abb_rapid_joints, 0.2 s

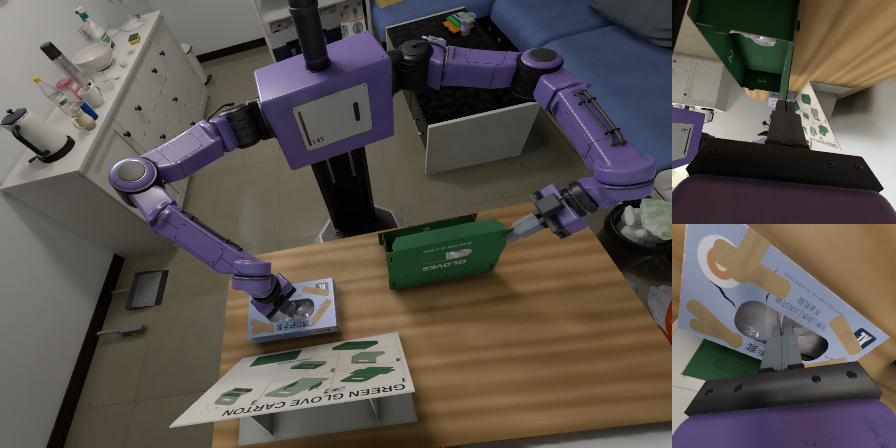R joints 116 58 47 107 -63 -73 31, 499 -282 60, 8 5 -100, -54 84 0, 3. L joints 84 59 96 74 -12 -101 -56, 554 265 189, -9 -76 -64, 99 -15 3, 1. Torso joints 703. Base. Camera 810 -78 818, -57 -1 -82, 26 95 -20
T_ROB_R: MoveAbsJ [115.8,57.7,47.3,106.8,-63.1,-72.6,30.6], vmax, fine, tool0;
T_ROB_R: g_MoveTo 3.1;
T_ROB_L: MoveAbsJ [84.3,59.3,96.0,74.3,-12.0,-101.5,-55.5], vmax, fine, tool0;
T_ROB_L: g_MoveTo 1.3;
Set_torso [702.6];
Set_base [0.0,0.0,0.0];

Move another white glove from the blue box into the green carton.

T_ROB_R: MoveAbsJ [117.6,58.9,49.2,106.9,-59.3,-76.7,18.7], vmax, fine, tool0;
T_ROB_R: g_MoveTo 5.8;
T_ROB_L: g_MoveTo 0.4;
Set_base [-0.1,0.0,0.0];
